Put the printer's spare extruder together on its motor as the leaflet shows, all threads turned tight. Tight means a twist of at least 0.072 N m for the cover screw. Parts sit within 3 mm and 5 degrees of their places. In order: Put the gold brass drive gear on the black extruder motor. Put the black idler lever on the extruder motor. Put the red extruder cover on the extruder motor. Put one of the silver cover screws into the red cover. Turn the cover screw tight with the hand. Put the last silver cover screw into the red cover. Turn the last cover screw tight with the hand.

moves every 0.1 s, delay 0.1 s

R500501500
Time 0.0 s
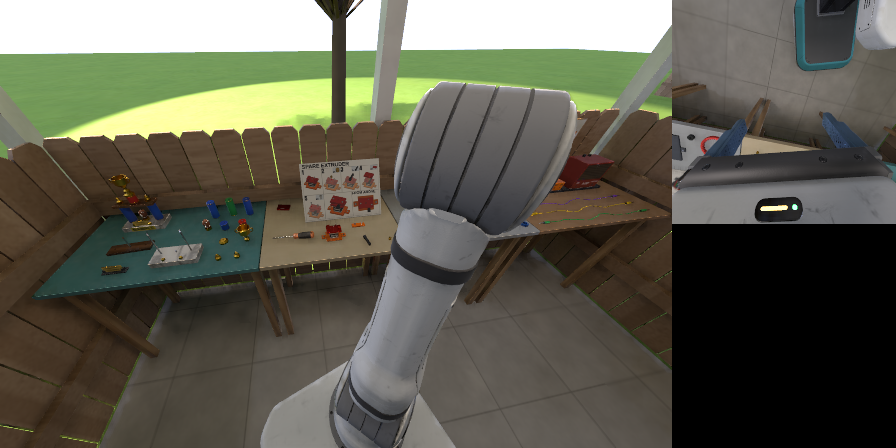C539 R567617364501600501412501453110e524516294

B502500498
B509500494
B517500487
B525499477
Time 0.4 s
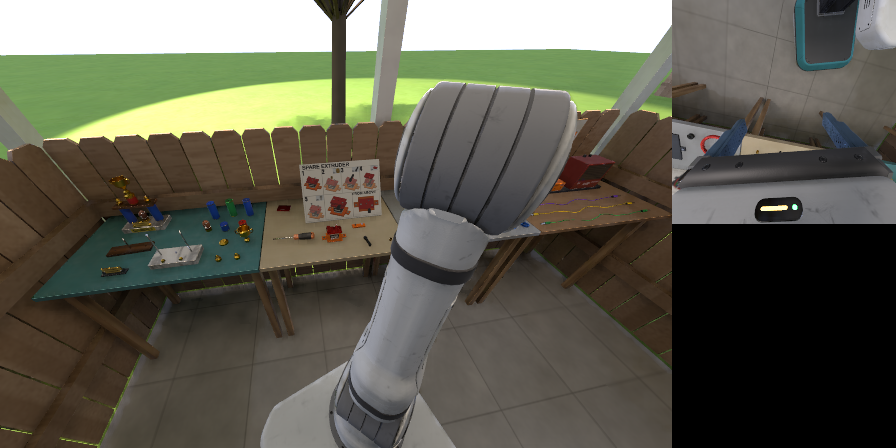C539 R566617365500600501412501453110e524516294

R500502501 B533499469
B540499463
B545499457
B549498452
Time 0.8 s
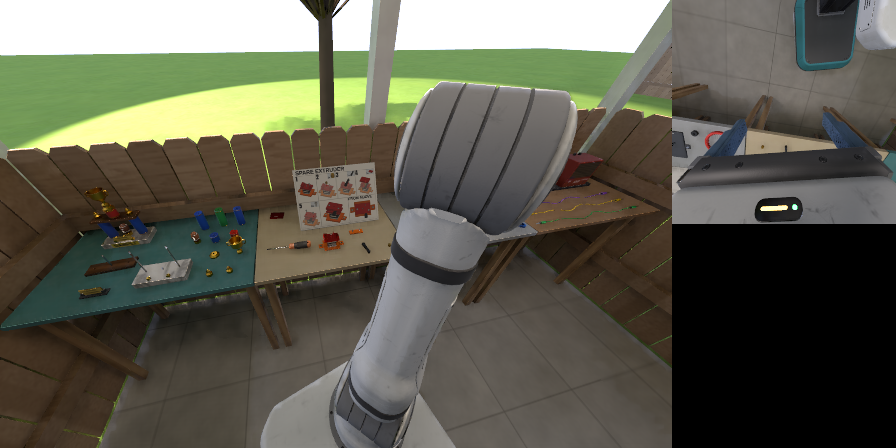C539 R567617364501600501412501453110e525516292

B551498447
R501501500 B552497444
B551496446
B548496448
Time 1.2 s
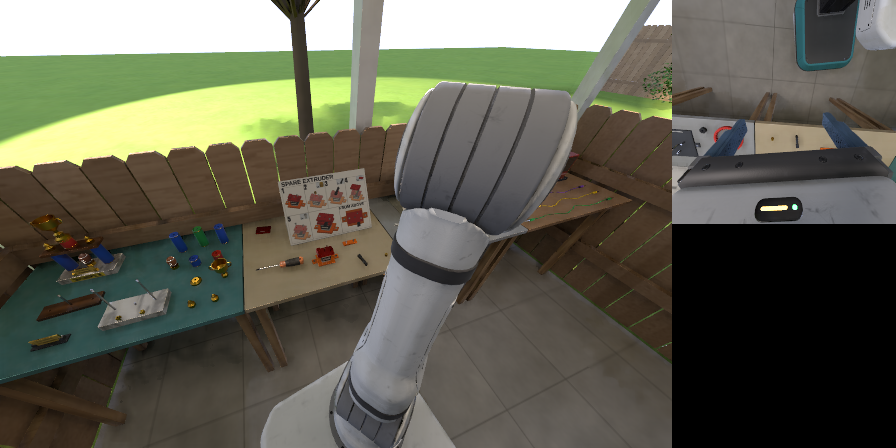C539 R567617364501600501412501453110e525516291

B544495452
R500501500 B539494458
B532494467
B524493479
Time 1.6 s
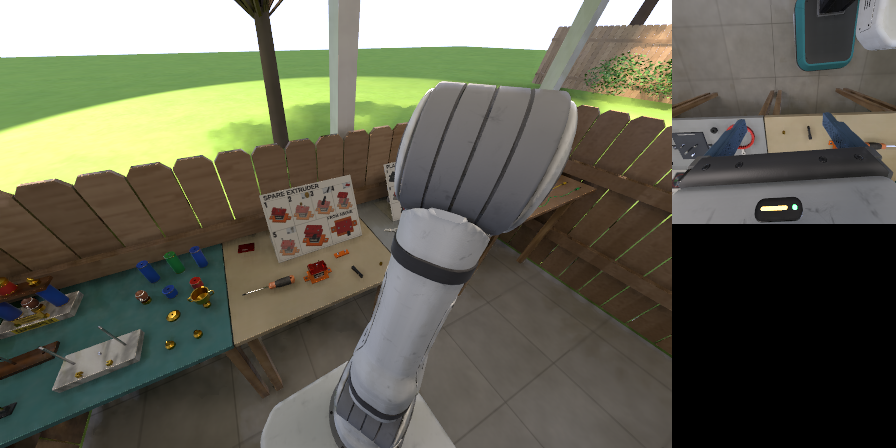C539 R567617364501600501412501453110e525516292

R500501499 B516493492
R499501500
hold
hold
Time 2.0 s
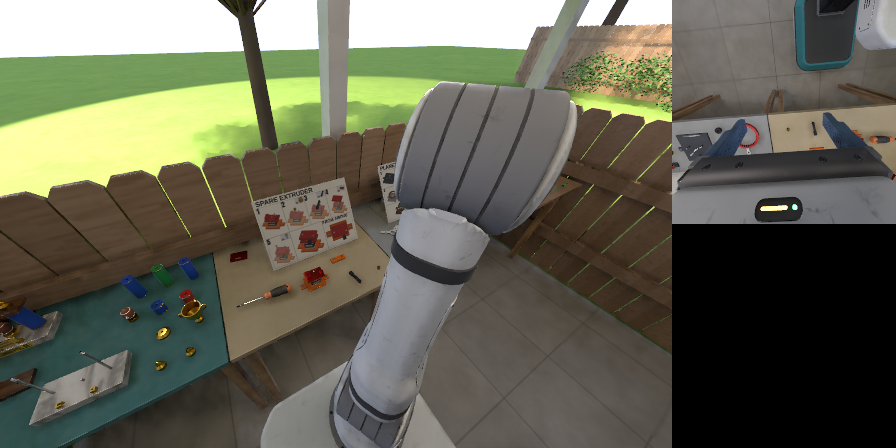C539 R567617364501600501412501453110e524516293

R501501499
hold
hold
hold
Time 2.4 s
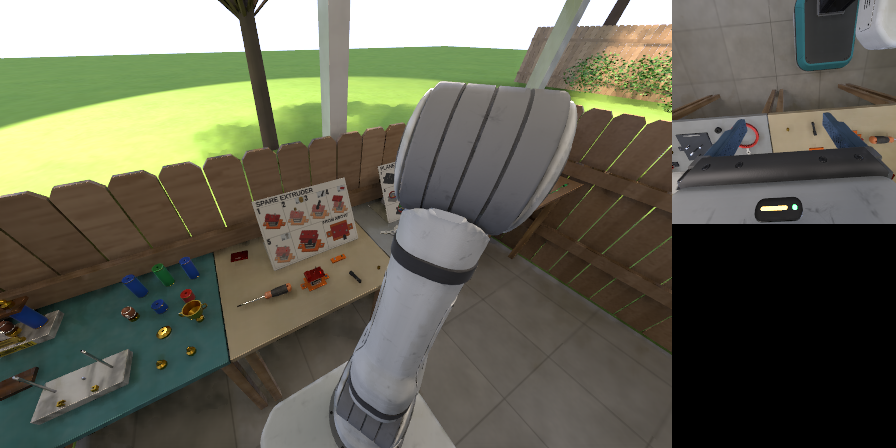C539 R567617364501600501412501453110e524516294

R497508505500503500460 B500500500
R494517512500506500460
R490530520500510500460
R486538526500513500460
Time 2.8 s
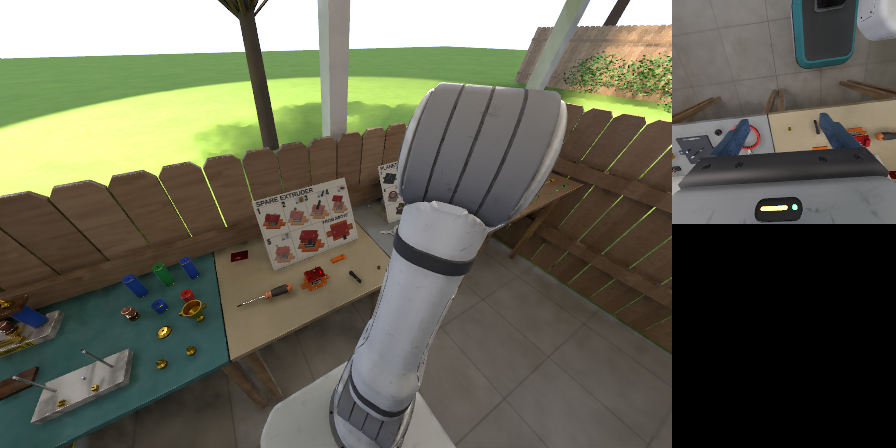C539 R565620367501600501410501457100e525517297

R483544531500516500460
R483547534500517500460
R483548534500517500460
R483549533500517500460
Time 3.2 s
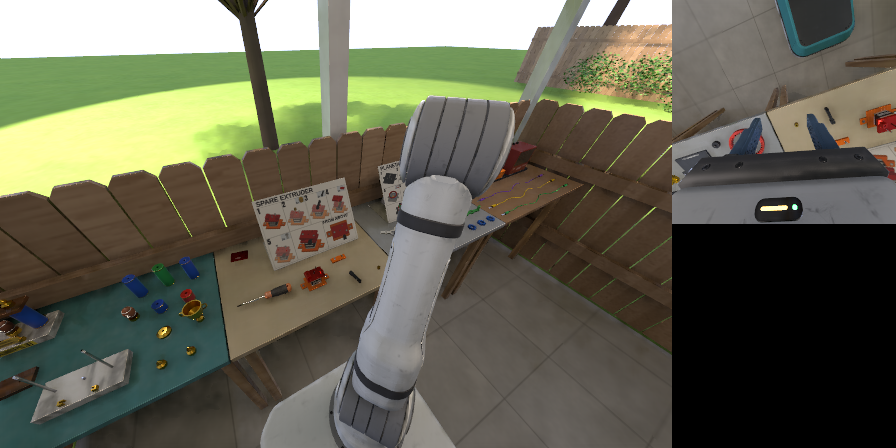C539 R558641381501600500402501481060e530522313

R482549533501517500500
R482549532501516500500
R484548531501516500500
R485546530501515500500
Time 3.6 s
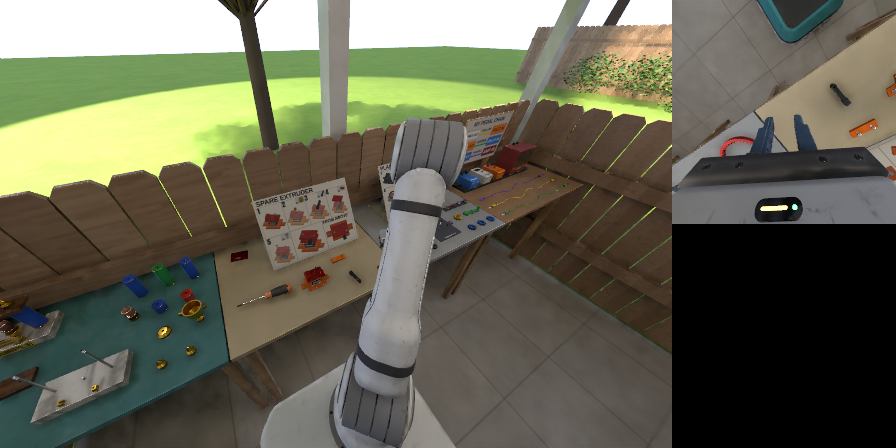C539 R550661395500600500400500505025e532533334

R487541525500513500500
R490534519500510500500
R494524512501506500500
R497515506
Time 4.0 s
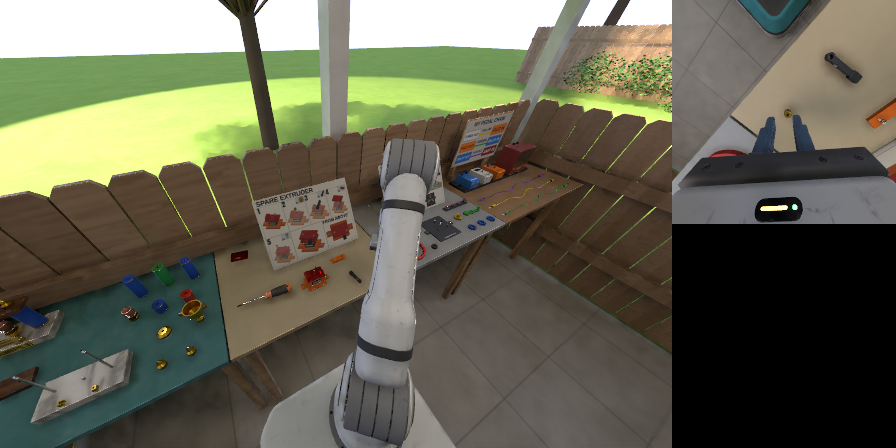C539 R545677405500600499403501522024e532545349

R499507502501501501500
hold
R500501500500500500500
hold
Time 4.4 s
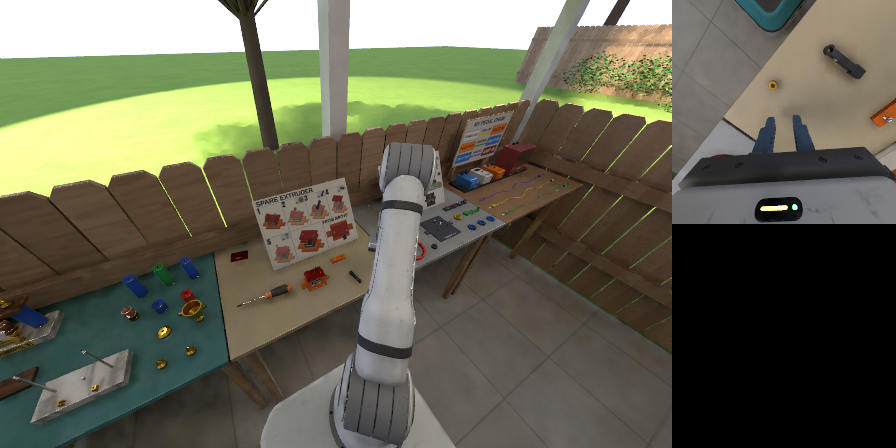C539 R545680406500600500403500524024e532548352

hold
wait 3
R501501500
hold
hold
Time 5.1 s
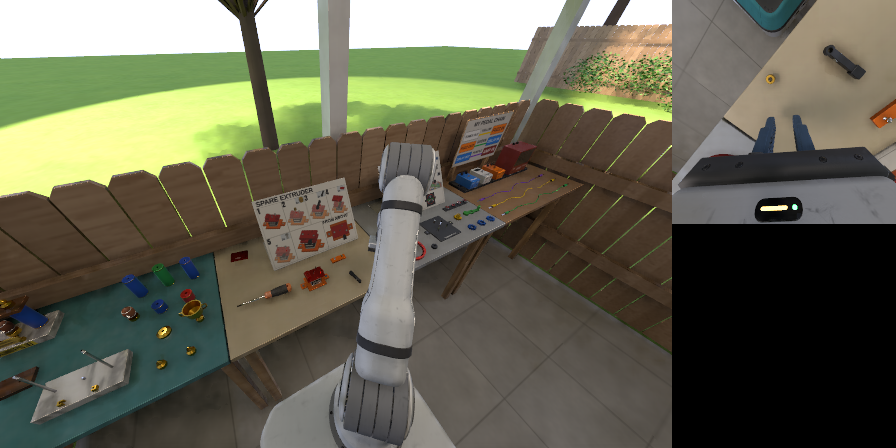C539 R545680406500600500403500524024e532548352

hold
R500501490500507500500
R499502480500514500500
R499501472500520500500
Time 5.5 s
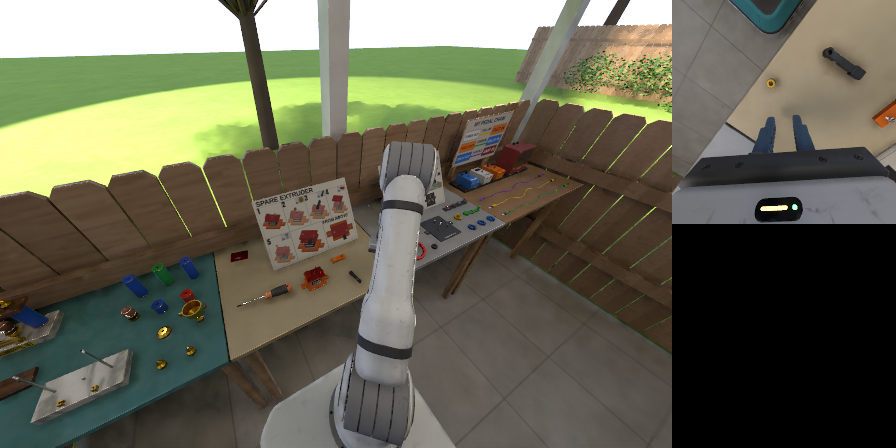C539 R545680403500600500405500530024e533547351

R500502469500523500500
R500502474500518500500
R500502484500511500500
R500502493500506500500
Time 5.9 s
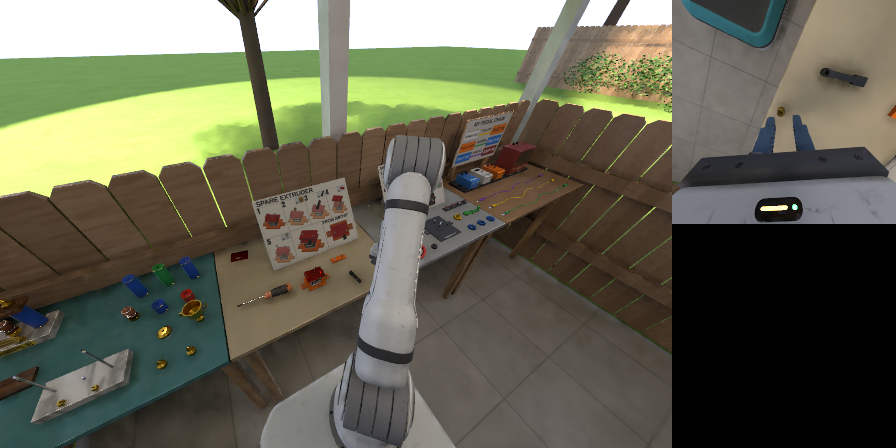C539 R545680392500600501417499555024e533543347

hold
hold
hold
R500507500
R500513500
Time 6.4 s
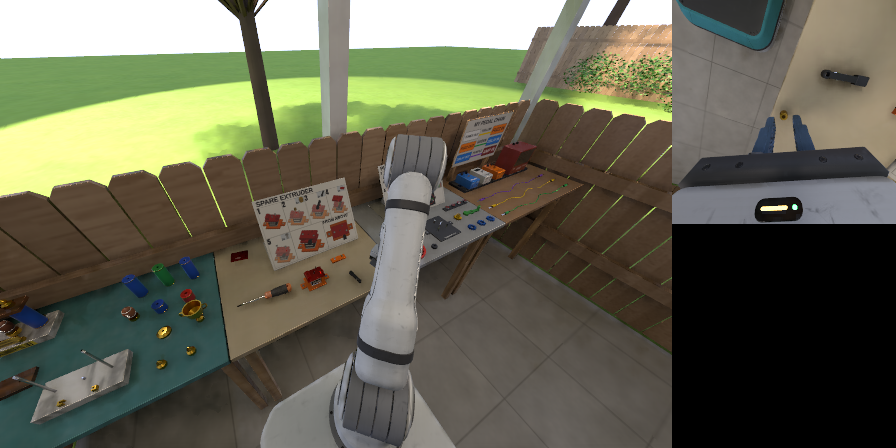C539 R545681391500600501419499558024e533542346

R500514500
R500512500
R500509500
R500506500
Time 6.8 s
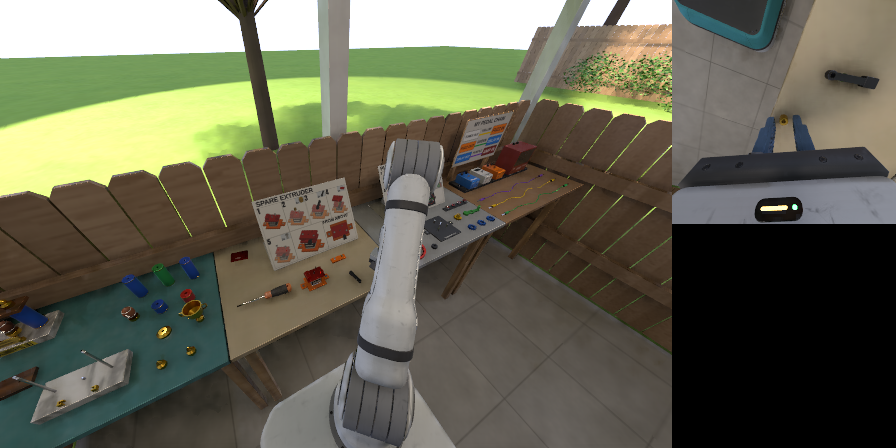C539 R545686391500600500419499558024e534546349

hold
hold
R500501500499500500476
hold
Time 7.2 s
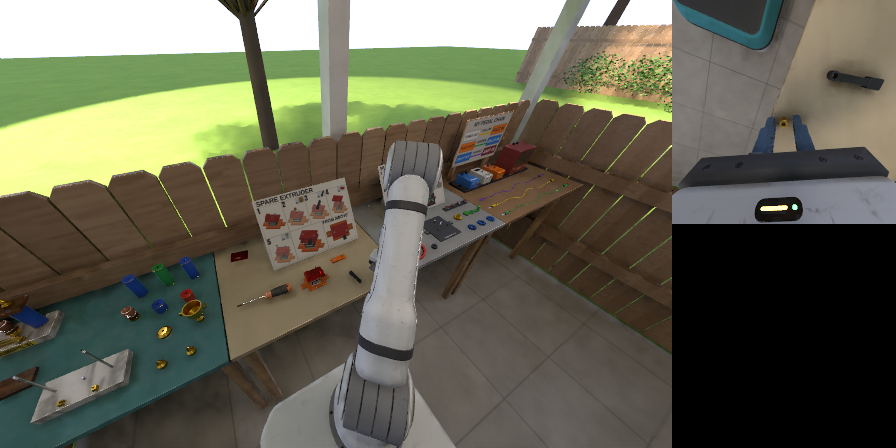C539 R545687391500600500419500558024e534546350

hold
R500501499
hold
hold
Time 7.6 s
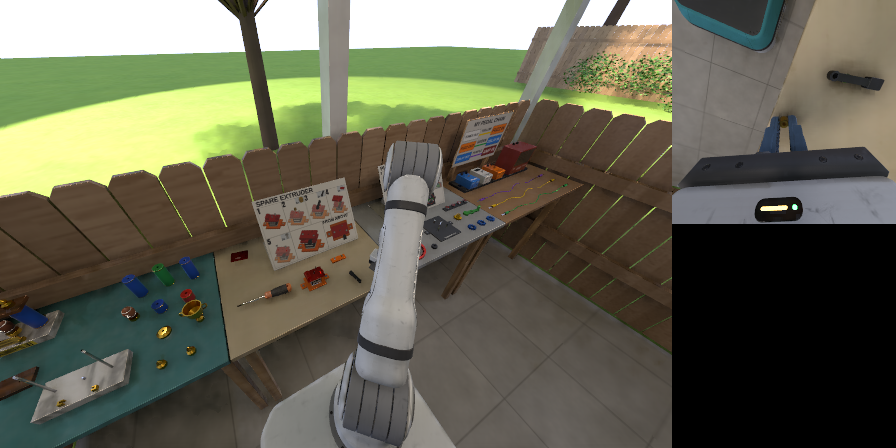C539 R545687391500600500419500558012e534547350

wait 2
R494493500
R485484500500501500500
R468478499500503499500
R453476499500505500500
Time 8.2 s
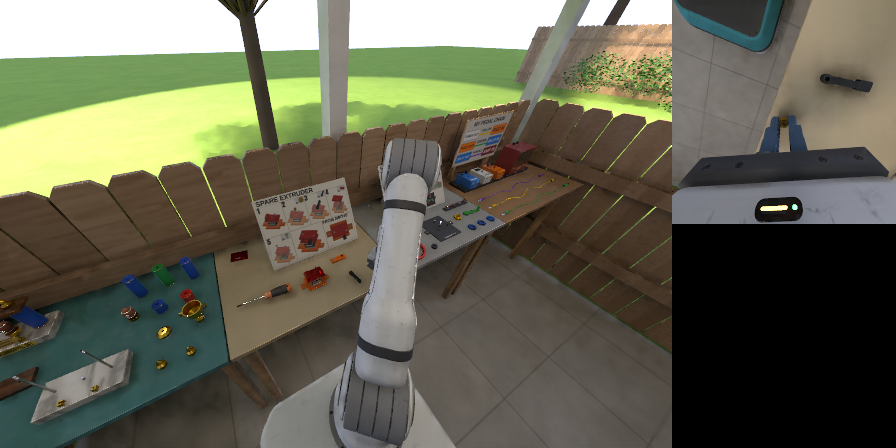C539 R542683391500600500419500559012e532544348

R443477498500506500500
R440479498500506500500
R438481498500506501500
R436483499500507501500
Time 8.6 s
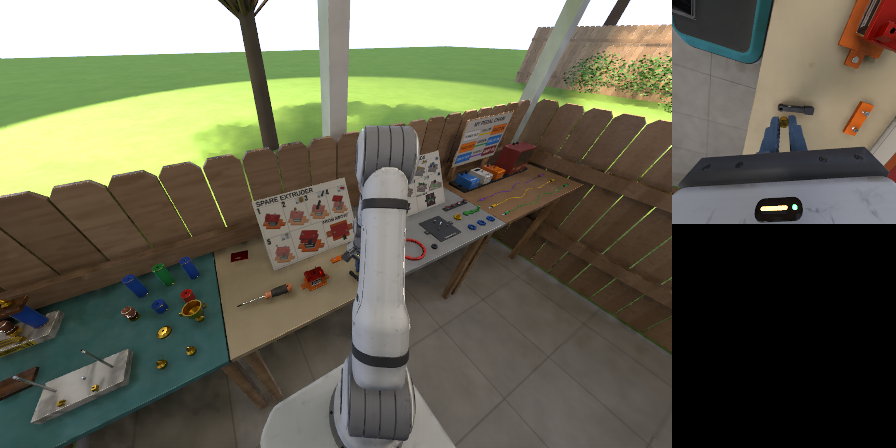C539 R519673390501600500424501565012e517537342

R436486498499507501500
R438489498499506501500
R445493499500505501500
R455497499500505501500
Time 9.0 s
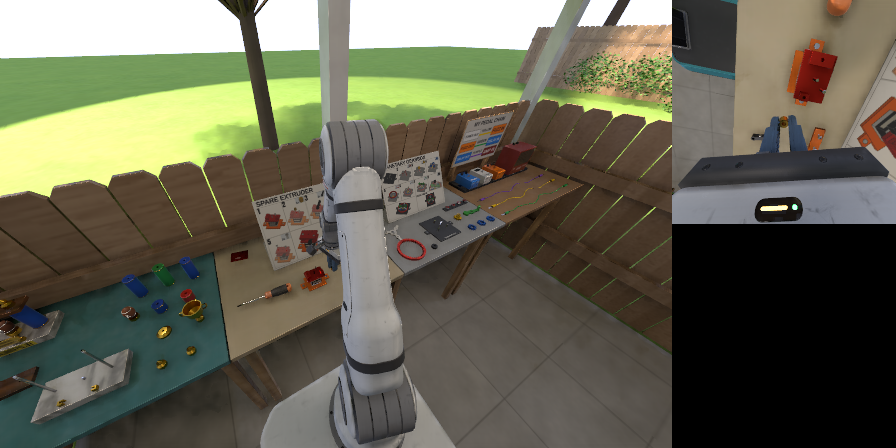C539 R495667390500600499430501571012e503534337

R470503499
R483507500500502500500
R493506501
hold
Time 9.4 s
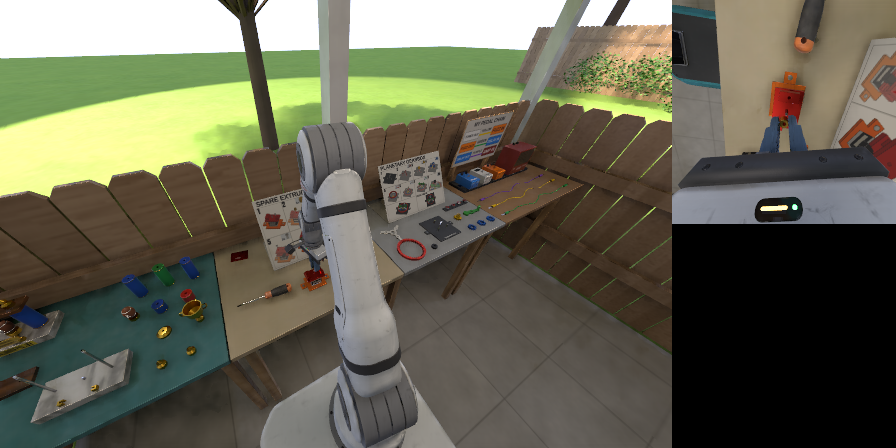C539 R478667389500600499434500575012e496535337

hold
hold
R500504500
R499507500500501500500
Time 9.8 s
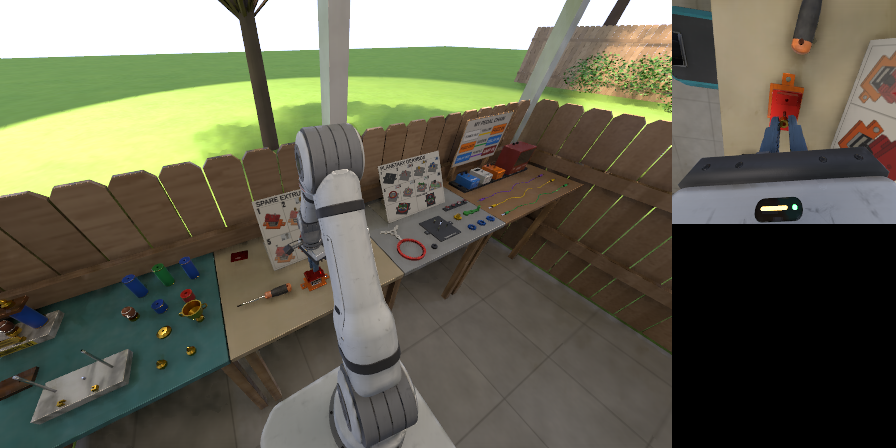C539 R478667389500600500434500576012e496535337

R499508500
R499507500
R500508499
R500510499
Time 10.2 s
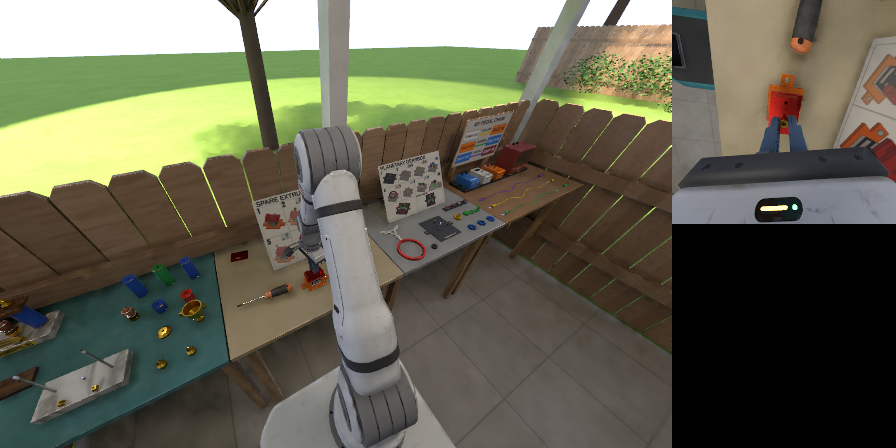C539 R477670389500600500435500576012e495537339

R500510500
R500508500
R500506500
R500504500
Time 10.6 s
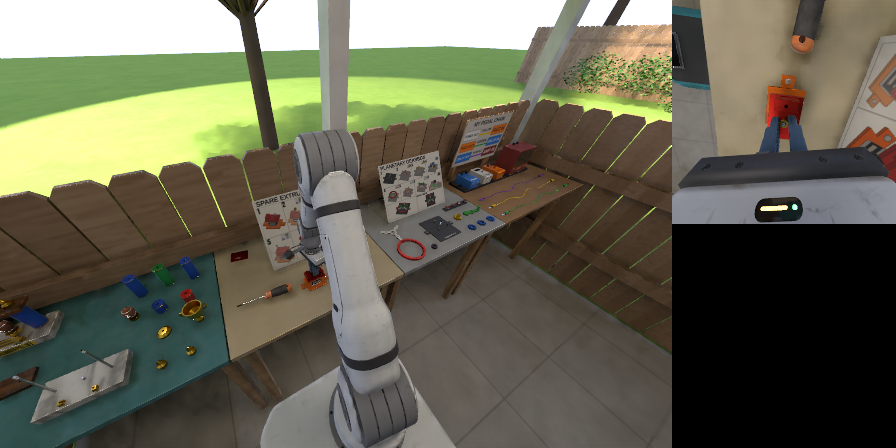C539 R477674389500600500435500576012e494538341

R500503500
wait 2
R500502500500500500510
R500502500500500500506
hold
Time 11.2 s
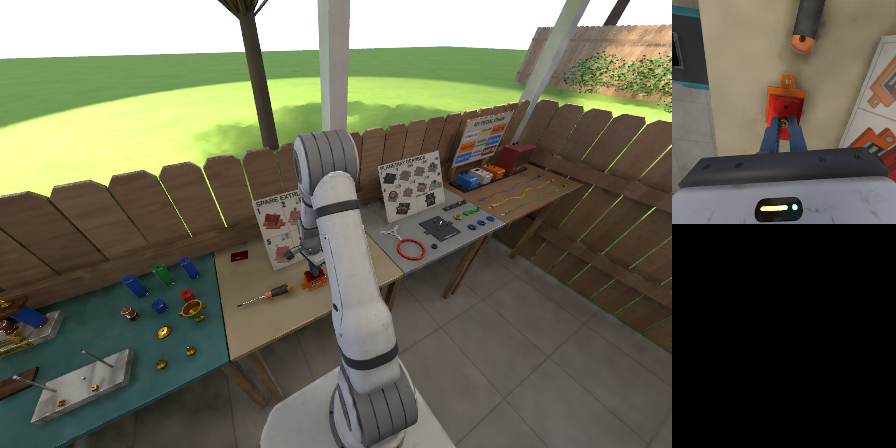C539 R477674389500600500435500576012e494539341

hold
hold
hold
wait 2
R500493500
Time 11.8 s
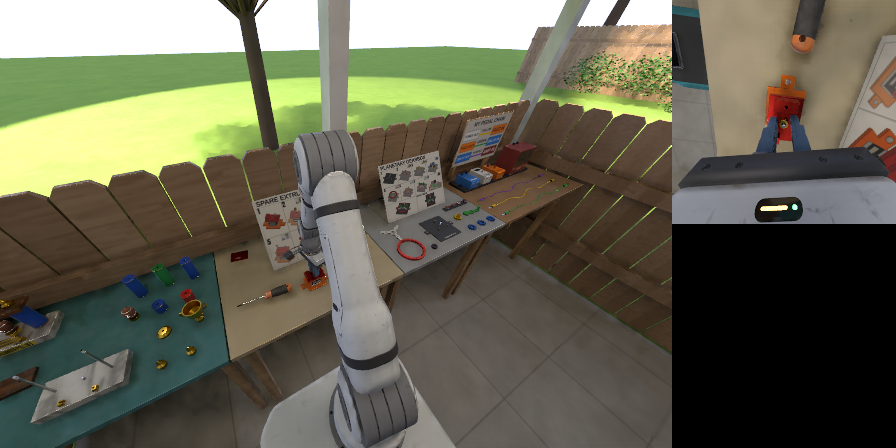C539 R477674389500600500435500576018e494539341

R502485500500502500506
R508483499500508500500
R516486499500516500500
R527493499500527500500
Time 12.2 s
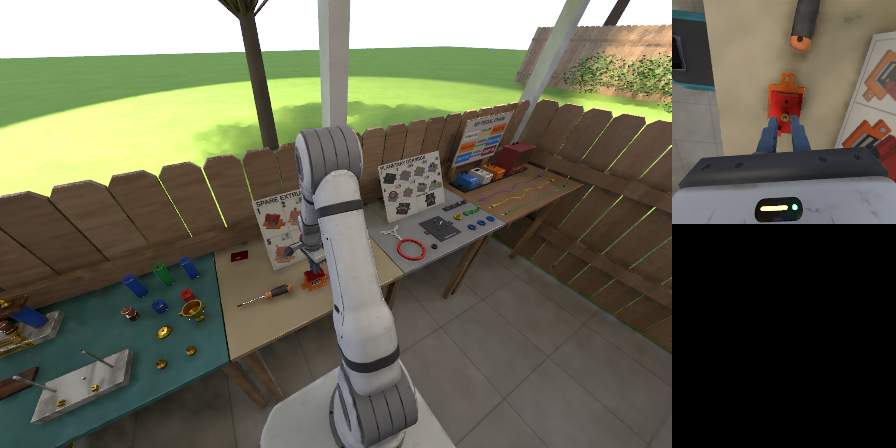C539 R479669389500600500439500579018e496536338

R536500499500536500500
R542506499500540499500
R543508500500542499500
R542511499500543499500
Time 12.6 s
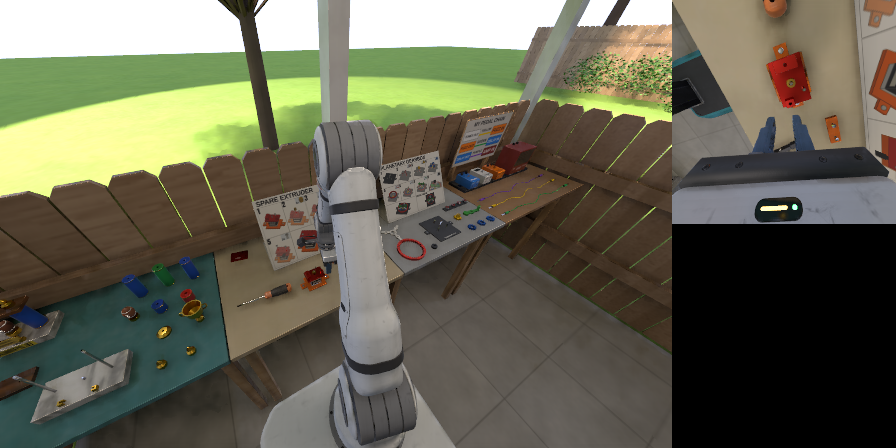C539 R493668389499600500483500599024e504534337

R542512498500542499500
R541514499500541499500
R539515499500539499500
R533515499500533499500
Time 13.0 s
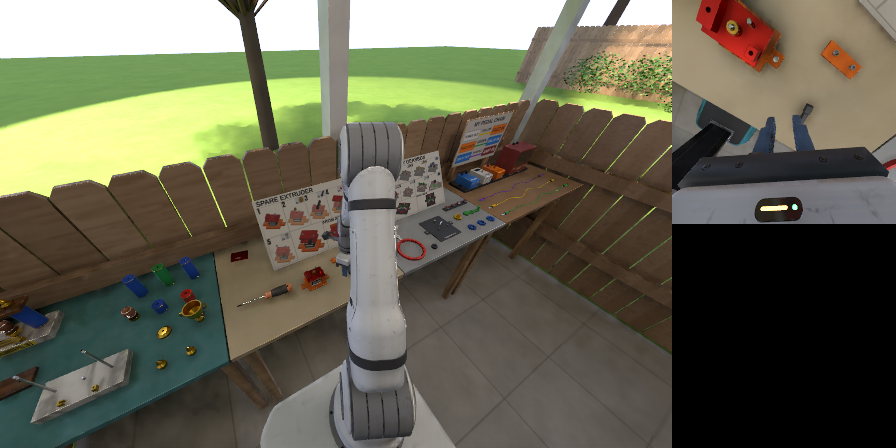C539 R511672388499600500545500589024e513535341

R526514499500526499500
R517512499500517499500
R509509500500509500500
R503506500
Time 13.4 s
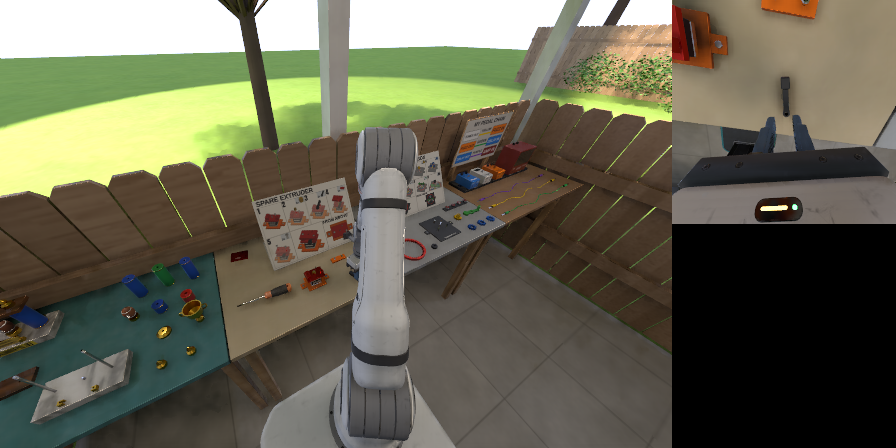C539 R522678388500600500576500565024e520539344

R501503500
hold
hold
R500507500
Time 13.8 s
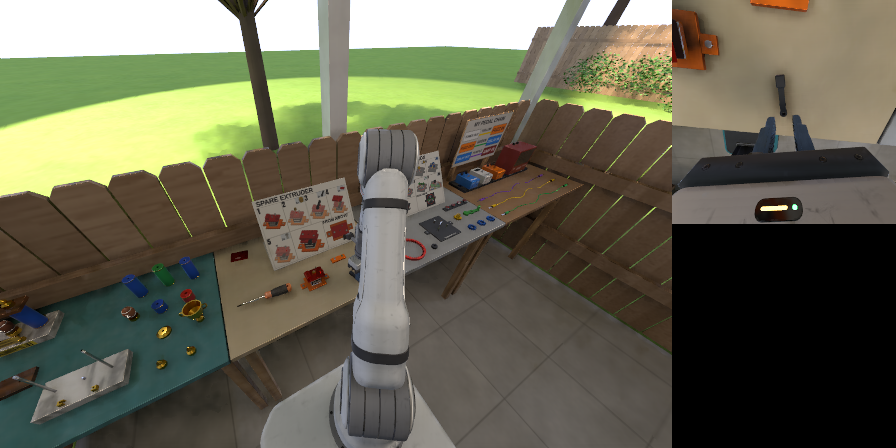C539 R523679388500600500578501563024e521540345

R499514499
R499517500
R500515499
R500510500
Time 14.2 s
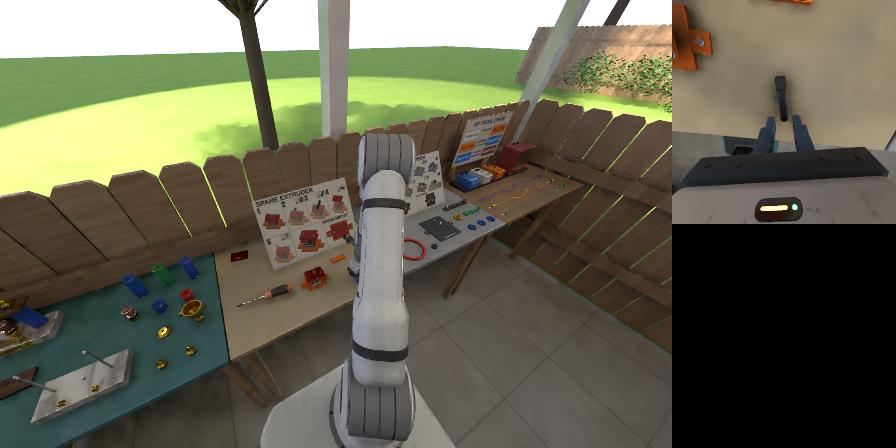C539 R523685388500600500578501563024e521542348

R500507500
hold
hold
R500501500501500500476
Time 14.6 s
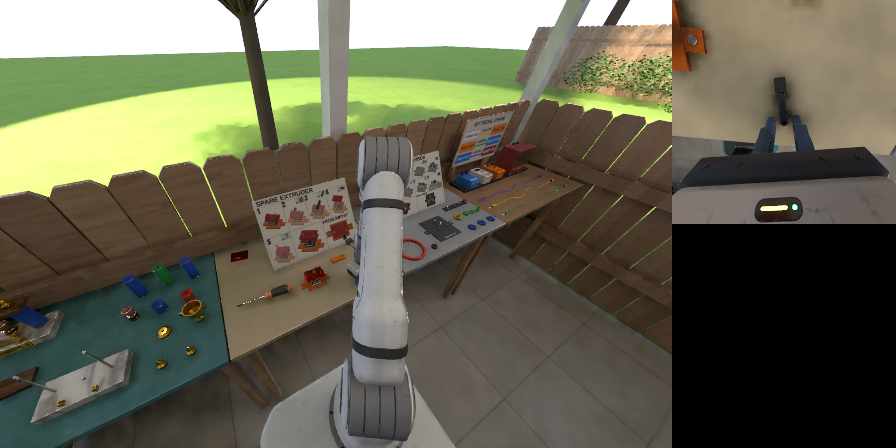C539 R523687388500600500578501563024e521544350

hold
hold
hold
hold
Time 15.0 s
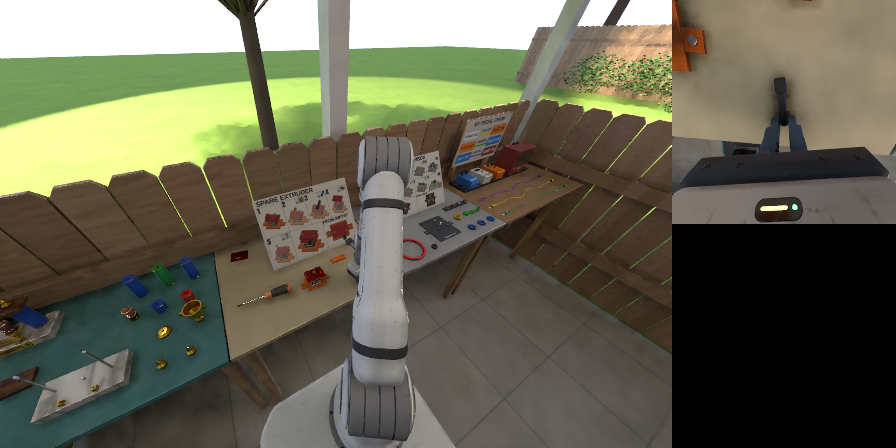C539 R523687388500600500578500563012e521544350

hold
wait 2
R497494499500495500500
R493486497500487500500
R485482496500474500500
